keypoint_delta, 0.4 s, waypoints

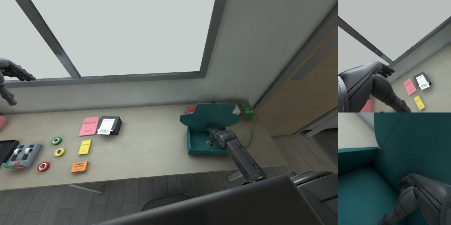R 252 724 364, 0 100 0, -11 0 99, 61, tips 13 -11 103, 13 90 104, 5 36 62, -8 34 55, -18 33 50. L -403 232 263, 0 100 0, 21 0 -98, 81, tips 13 10 103, 18 -89 104, 3 -90 105, -11 -90 102, -24 -88 86. Base. Head -12 52. Camera 772, 0 79 61, 100 0 0

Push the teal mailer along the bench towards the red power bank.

R501489489500501505501501496t500501500i499500500m500500500r500500499l500500500 L500500500 E499500
